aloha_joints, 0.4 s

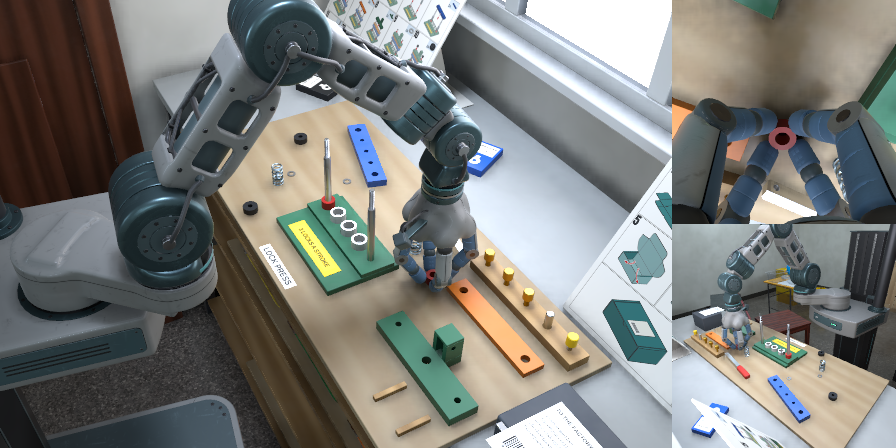R joints 34 -37 31 107 0 43 -76, 582 -75 32, 0 0 -100, 20 98 0, 22, tips 0 -22 158, 19 0 158, 0 19 158, -21 0 158. Torso joints 541. Base. Camera 217 -793 826, 21 72 -66, 96 -29 -2
[0.592, -0.639, 0.535, 1.862, 0.000, 0.746, -1.326, 0.14, 0.000, -0.022, 0.158, 0.019, 0.000, 0.158, 0.000, 0.019, 0.158, -0.021, 0.000, 0.158, 0.541, 0.000, 0.000, 0.000]

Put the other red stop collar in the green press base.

[0.592, -0.639, 0.530, 1.862, 0.000, 0.752, -1.326, 0.02, 0.000, -0.011, 0.153, 0.004, 0.000, 0.150, 0.000, 0.002, 0.150, -0.006, 0.000, 0.149, 0.541, 0.000, 0.000, 0.000]
